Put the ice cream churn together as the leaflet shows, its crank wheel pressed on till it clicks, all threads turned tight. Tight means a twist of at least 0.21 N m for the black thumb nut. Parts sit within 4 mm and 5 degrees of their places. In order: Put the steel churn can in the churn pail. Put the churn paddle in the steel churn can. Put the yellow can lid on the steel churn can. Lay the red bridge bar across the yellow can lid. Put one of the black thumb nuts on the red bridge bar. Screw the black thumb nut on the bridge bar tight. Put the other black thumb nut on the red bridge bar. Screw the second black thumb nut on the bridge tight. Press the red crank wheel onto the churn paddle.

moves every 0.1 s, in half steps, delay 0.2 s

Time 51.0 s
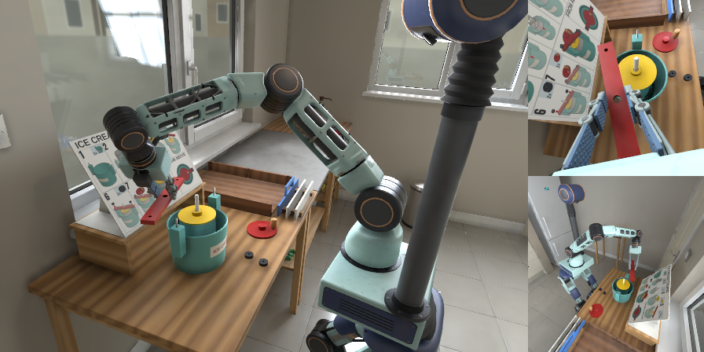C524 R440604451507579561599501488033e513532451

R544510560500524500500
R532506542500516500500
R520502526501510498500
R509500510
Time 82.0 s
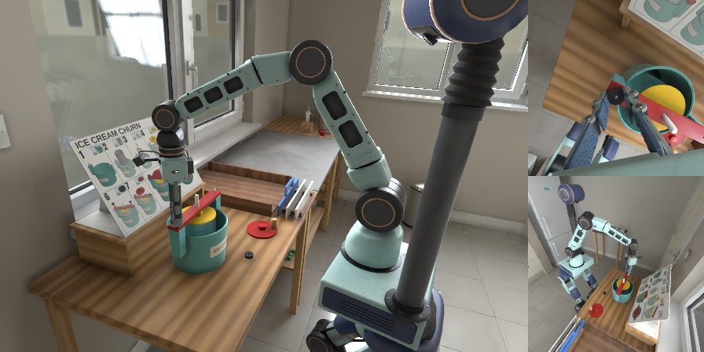C524 R445621445500600500477500597026e525517440

hold
hold
R499500502500500500512
hold
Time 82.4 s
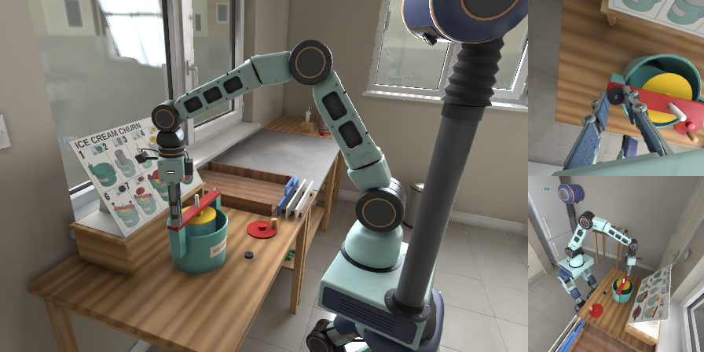C524 R445621445500600500486500599026e525517439

hold
hold
R501500498500494500500
R501500498500474500500
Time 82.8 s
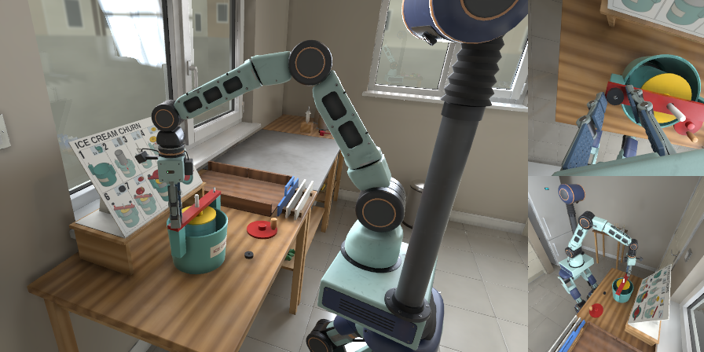C524 R444621445500600500486500599039e525517439

R500500500500450500500
R500500500500422500500
R500500500500402500500e504504526
R500500500500390500500
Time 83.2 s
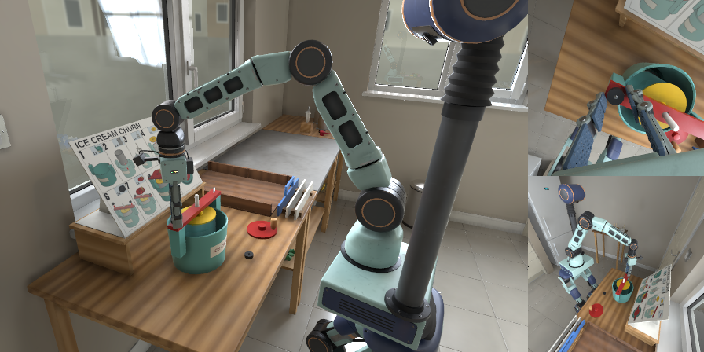C524 R444621445500600500452500588038e526518441

R500500500500388500500
R500500500500390500500
R500500500500390500500e503510529
R500500500500388500500
